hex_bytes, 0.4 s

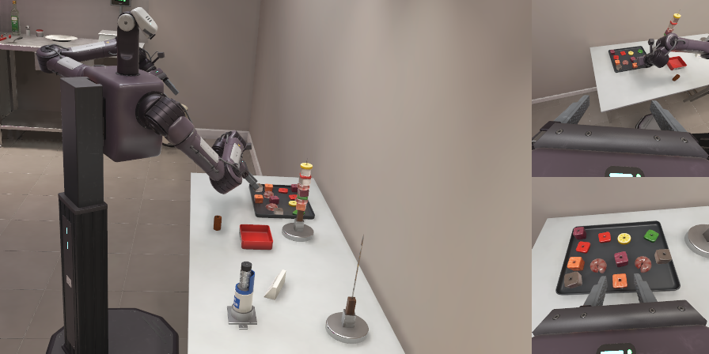R 38 861 2107, 70 71 11, 15 0 -99, 48. L -349 576 2313, 73 67 -15, -21 0 -98, 110. Base. Camera 950, 4 37 93, 100 -10 0

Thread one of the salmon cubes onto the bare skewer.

7D47F68C5800800800906800800800800800800000800800800
